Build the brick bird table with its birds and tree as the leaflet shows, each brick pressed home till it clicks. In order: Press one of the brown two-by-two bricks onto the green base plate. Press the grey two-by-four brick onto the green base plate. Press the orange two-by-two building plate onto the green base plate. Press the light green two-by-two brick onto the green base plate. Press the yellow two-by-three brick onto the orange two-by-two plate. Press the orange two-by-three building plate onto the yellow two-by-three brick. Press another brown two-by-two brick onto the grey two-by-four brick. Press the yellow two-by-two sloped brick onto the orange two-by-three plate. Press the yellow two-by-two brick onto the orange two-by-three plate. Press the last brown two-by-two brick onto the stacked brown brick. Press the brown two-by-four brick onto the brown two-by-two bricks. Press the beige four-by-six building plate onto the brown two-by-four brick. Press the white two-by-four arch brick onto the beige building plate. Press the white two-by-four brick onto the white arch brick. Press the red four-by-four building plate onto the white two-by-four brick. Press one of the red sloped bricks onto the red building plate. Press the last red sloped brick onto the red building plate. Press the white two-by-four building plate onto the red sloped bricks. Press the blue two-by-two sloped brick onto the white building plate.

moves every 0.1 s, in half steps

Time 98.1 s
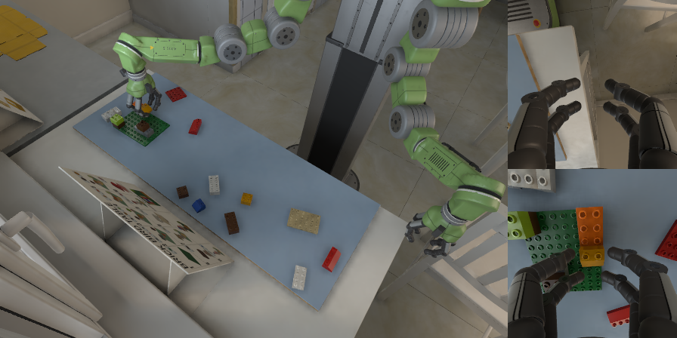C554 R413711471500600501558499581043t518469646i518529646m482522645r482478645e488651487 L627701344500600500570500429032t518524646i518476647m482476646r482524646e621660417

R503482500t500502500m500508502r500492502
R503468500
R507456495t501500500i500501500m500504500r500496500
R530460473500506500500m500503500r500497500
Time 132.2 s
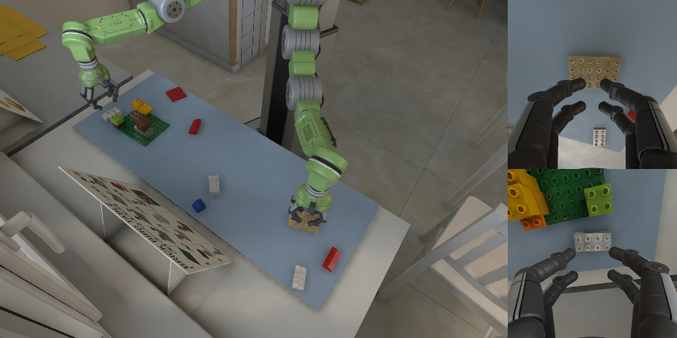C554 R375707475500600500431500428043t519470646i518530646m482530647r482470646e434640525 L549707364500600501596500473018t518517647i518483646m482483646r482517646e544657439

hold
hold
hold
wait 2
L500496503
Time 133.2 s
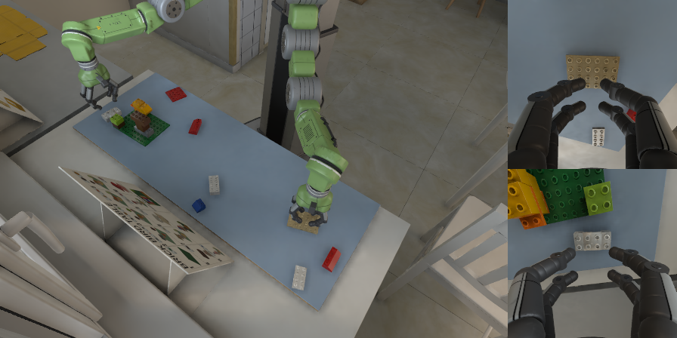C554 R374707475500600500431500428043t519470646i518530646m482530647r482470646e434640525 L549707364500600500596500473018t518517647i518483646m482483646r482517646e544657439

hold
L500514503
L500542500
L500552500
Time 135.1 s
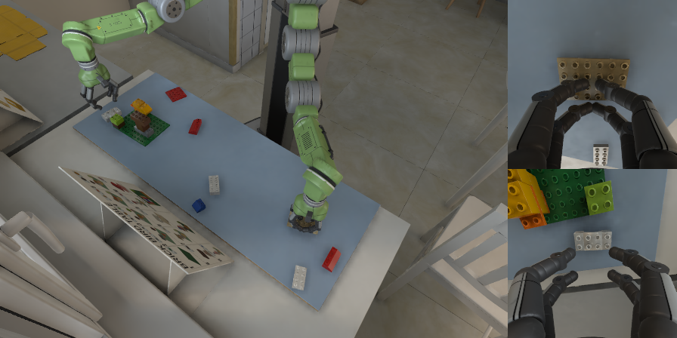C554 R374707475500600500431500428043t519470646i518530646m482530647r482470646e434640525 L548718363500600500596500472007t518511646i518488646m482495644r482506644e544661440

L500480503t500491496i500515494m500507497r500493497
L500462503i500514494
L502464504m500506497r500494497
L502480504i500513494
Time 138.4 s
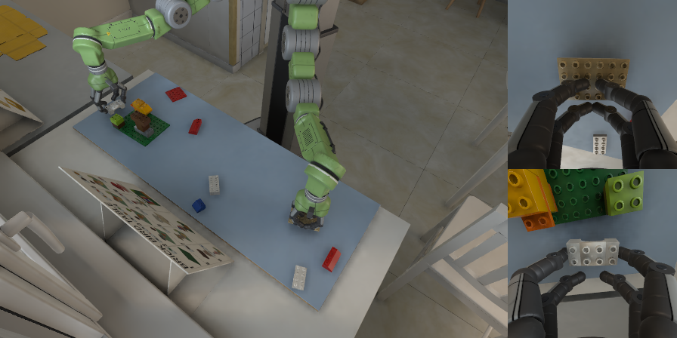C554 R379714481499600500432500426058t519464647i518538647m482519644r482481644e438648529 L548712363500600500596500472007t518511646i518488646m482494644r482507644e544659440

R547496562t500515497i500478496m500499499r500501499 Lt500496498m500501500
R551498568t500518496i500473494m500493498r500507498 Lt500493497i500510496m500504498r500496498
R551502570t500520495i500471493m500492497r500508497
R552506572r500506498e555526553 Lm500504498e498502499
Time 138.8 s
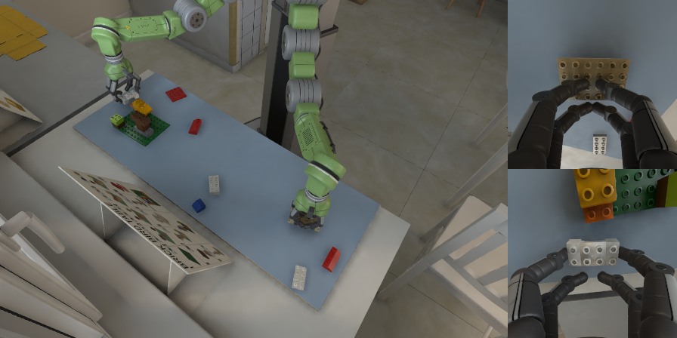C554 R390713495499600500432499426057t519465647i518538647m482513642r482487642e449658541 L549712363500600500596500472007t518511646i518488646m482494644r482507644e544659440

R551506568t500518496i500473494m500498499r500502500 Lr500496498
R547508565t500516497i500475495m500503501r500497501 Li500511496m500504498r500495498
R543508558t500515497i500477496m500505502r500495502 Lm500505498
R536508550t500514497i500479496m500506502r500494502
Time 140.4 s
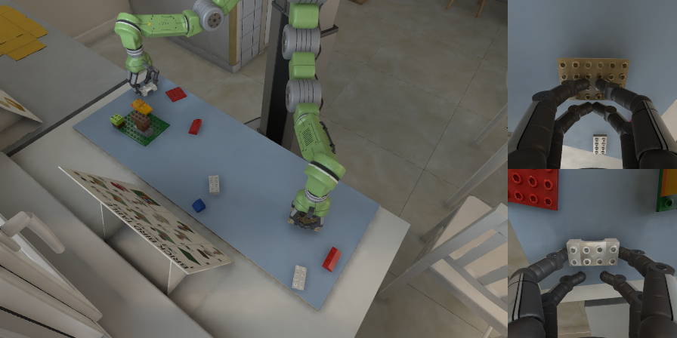C554 R401718511500600501432500426058t519464647i518538647m482518644r482482644e464665554 L548712363500600500596500472007t518511646i518488646m482494644r482507644e544659440

R500506503t500499500i500501500 Lt500493497i500510496m500504499
Rt500499500i500501500m500499500r500500499 Lm500503499r500496498
Rt500498500i500502500m500501500r500498500 Lt500494497i500509496r500497498
Rt500498500i500502500m500503500r500497500 Lt500495498i500508497m500502499r500498499
Rt500495500i500505500m500509501r500491501
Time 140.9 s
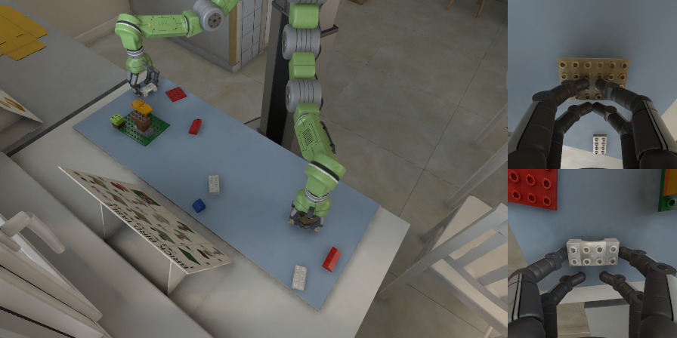C554 R401719511500600501432500426063t519462647i518541647m482518643r482482643e464665554 L548712363500600500596500472007t518511646i518488646m482494644r482507644e544659440

Rt500490500i500510500m500522503r500479503
Rm500524503r500476503
Rt500496500i500505500m500519502r500481502
R502496501t500501499i500500499m500510500r500489500
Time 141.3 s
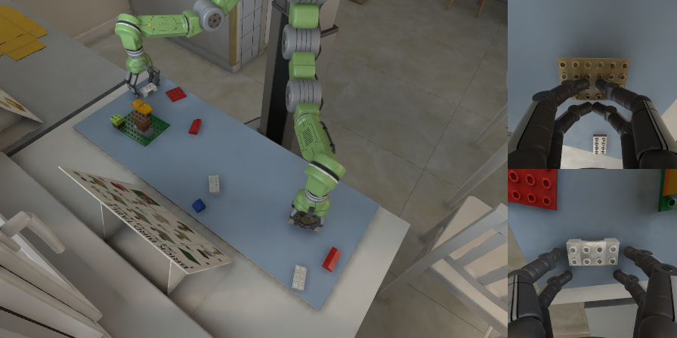C554 R401719511500600501432500426081t519452647i518550647m482541647r482460647e464665554 L548712363500600500596500472007t518511646i518488646m482494644r482507644e544659440

R502488501i500497500r500495500
R502474501i500496500m500502500
R500456503i500497500
R500446503498496499500t500503500m500497500r500503500
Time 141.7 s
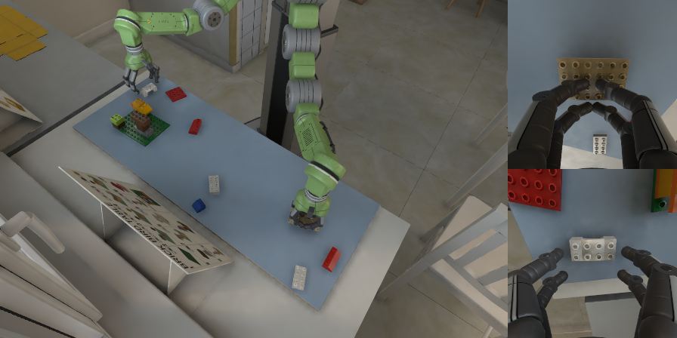C554 R401714511500600500432500426076t519454646i518547647m482545647r482455647e464663554 L548712363500600500596500472007t518511646i518488646m482494644r482507644e544659440

R499458502498482499500t500509500i500494499m500491500r500509500
R500480500500466500500t500512501i500489500m500488500r500512500
R500492500500452500500t500512500i500488500m500488500r500512500
R500492497500442500500t500505500i500488500m500495500r500505500
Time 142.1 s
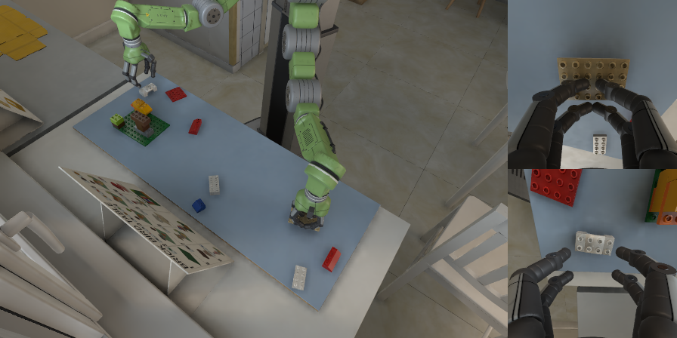C554 R401708511500600500451500413055t519466647i518538647m482534647r482465647e464660554 L548712363500600500596500472007t518511646i518488646m482494644r482507644e544659440

R500492497500436500500t500504500i500495500m500495500r500505500
R503492497500430500500t499500500i500499500m500499500r500501500
R505492497500426500500t500506499i500494499m500491499r500509499
R505494497500426500500t500501500i500498500m500499500r500501500
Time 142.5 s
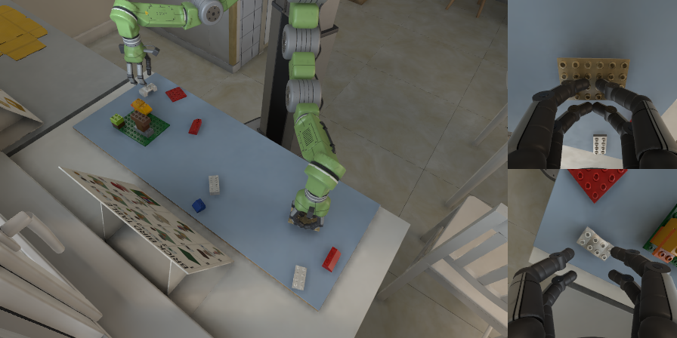C554 R402706509500600500499500400046t518469646i518532647m482530647r482470647e464658553 L548712363500600500596500472007t518511646i518488646m482494644r482507644e544659440

R508496496500426500500t500505499i500493499m500493499r500507499
R508498496500428500500t500499500i500501500m500503500r500498500
R508498496500434500500
R508500499500440500500t500498501
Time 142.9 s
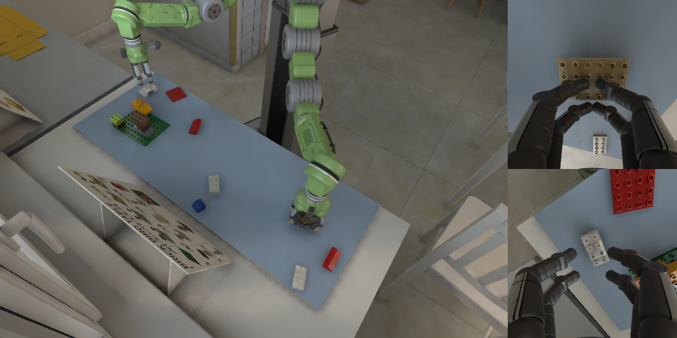C554 R403706508500600500549500413041t518471646i518529646m482528646r482472646e464656553 L548712363500600500596500472007t518511646i518488646m482494644r482507644e544659440

R510500500500446500500
R507500501500456500500
R504500501500476500500
R502500501500492500500
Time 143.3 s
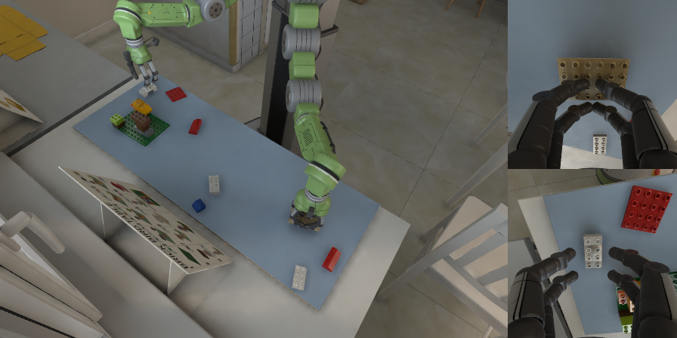C554 R405706508500600500574500432043t518470647i518530646m482530646r482471646e466655554 L548712363500600500596500472007t518511646i518488646m482494644r482507644e544659440

hold
hold
R502526501 L479496516
R502552501 L453494532
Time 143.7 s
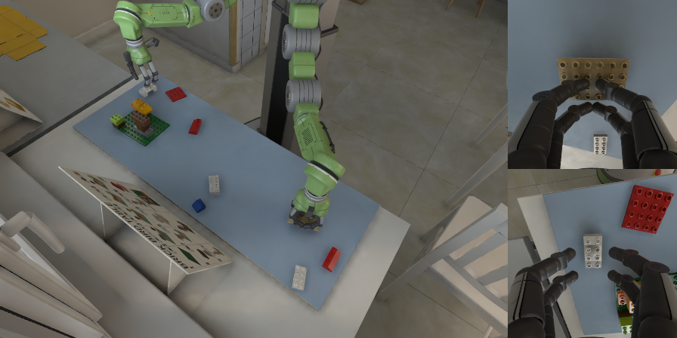C554 R405708508500600500574500433043t518470647i518530646m482530646r482471646e466656554 L547712364500600500596500472007t518511646i518488646m482494644r482507644e544660441

R500556503 L425494550500502500500
R499538502t500503500i500498501m500498501r500502501 L402490562500506500500
R500522503t500509500i500492501m500492501r500508501 L389488572500508500500
R502512501t500512500i500488500m500488500r500512500 L385486574502508501500
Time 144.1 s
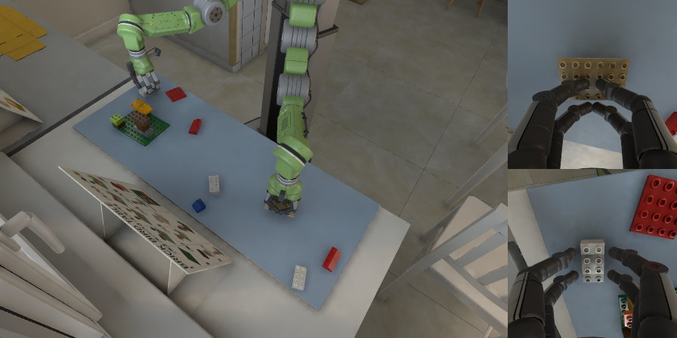C554 R404717508500600500574500433038t518474647i518528647m482528647r482472647e466659554 L527710376500600499595499469007t518511646i518488646m482494644r482507644e537664451

Rt500512500i500487500m500487500r500513500 L384486575502508501500
Rt500504499i500494498m500494498r500506498 L382482574502508501500
R500500503t500515493i500478491m500478491r500522491 L382480574503508500500
R500500503t500527486i500463480m500463480r500537479 L382478574503510500500
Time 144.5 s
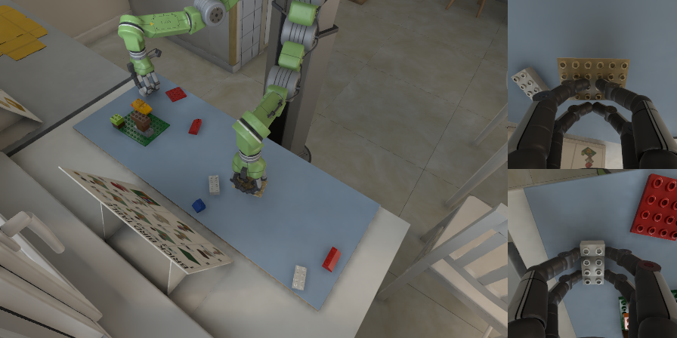C554 R405718508500600500574500433026t518479647i518522647m482522647r482479647e466660554 L502707391501600499593499464007t518511646i518488646m482494644r482507644e530665460

R500492503t500531483i500457475m500458475r500542474 L381478575502510501500
R502484501i500457475m500458475 L384476575500510503500
R502470501 L384472575503510503500
R502464501i500457474 L384470575503510503500
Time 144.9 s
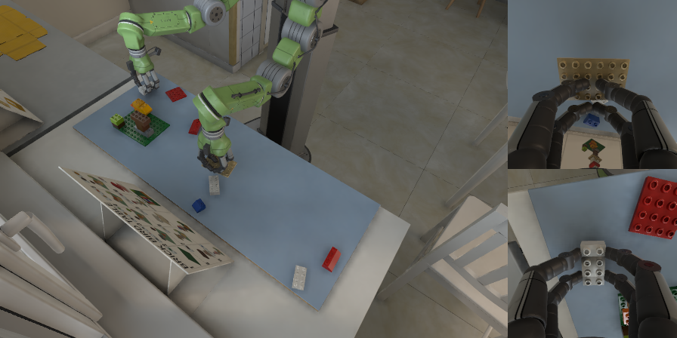C554 R405715508500600500574500432024t518481646i518522646m482521646r482481646e466659554 L477702406501600500590499457007t518511646i518488646m482494644r482507644e522663463

R500472500r500540476 L383470572502510501500
L383472572502510501500
R502498501 L382470574502510501500
L384470575500510503500
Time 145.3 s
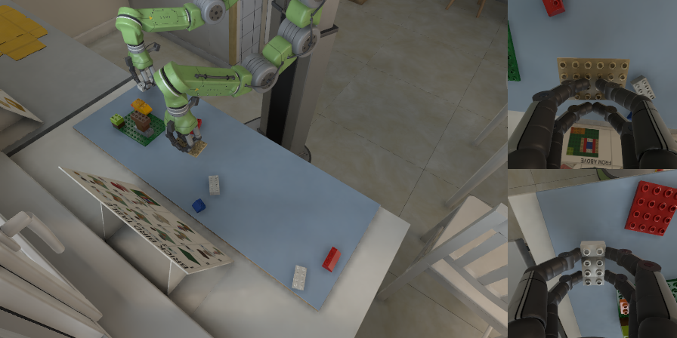C554 R405712508500600500574500432024t518481646i518522646m482521646r482481646e466657554 L452696421501600500587499450007t518511646i518488646m482494644r482507644e510659464

L384470575500508503500
L384472575500508503500
Re500484500 L382476574500506503500
L386484572500506503500
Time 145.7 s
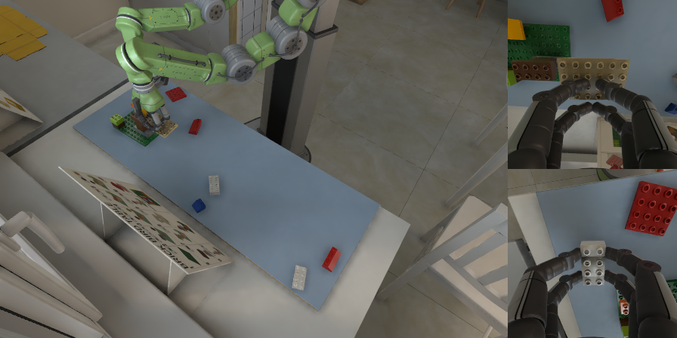C554 R405712508500600500574500433024t518481646i518522646m482521646r482481646e466656554 L427691436501600500584499446007t518511646i518488646m482494644r482507644e493653466

L402492562
L424498549
L451502532
L475502518
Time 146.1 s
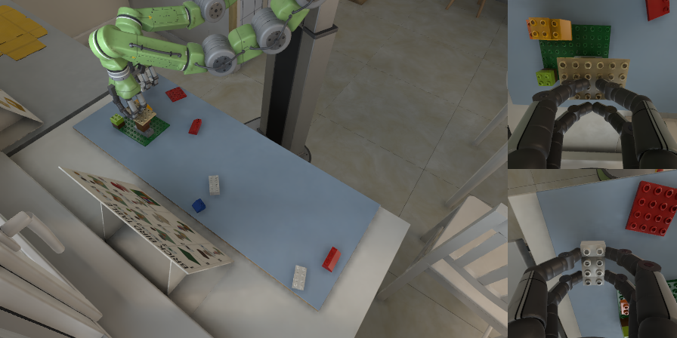C554 R404712508500600500574500432024t518481646i518522646m482521646r482481646e466655554 L409691447501600500583499444007t518511646i518488646m482494644r482507644e480648469

L492500506
L499498502
hold
hold
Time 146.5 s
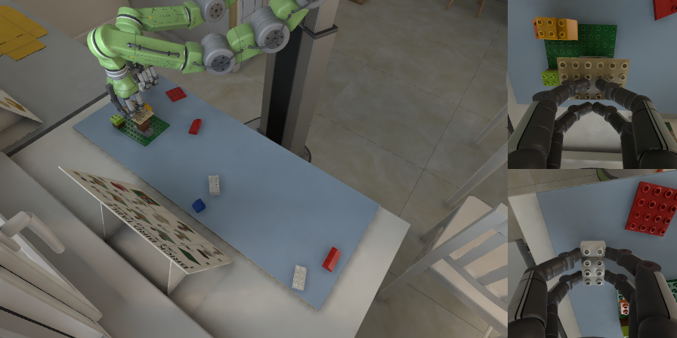C554 R405712508500600500574500432024t518481646i518522646m482521646r482481646e466655554 L408692448500600500583500444007t518511646i518488646m482494644r482507644e480648469

hold
hold
L504498498
R501498498
L504498498
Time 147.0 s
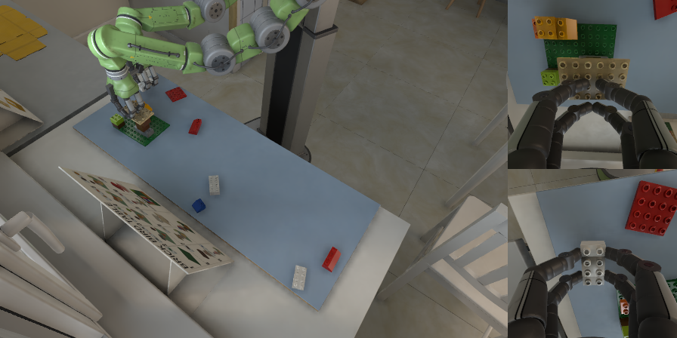C554 R404712508500600500574500432024t518481646i518522646m482521646r482481646e466655554 L408692447499600500583501444007t518511646i518488646m482494644r482507644e480648469

hold
hold
hold
Re498510499 L506508508497500497500e495514506
L509518515493500496500e497520513
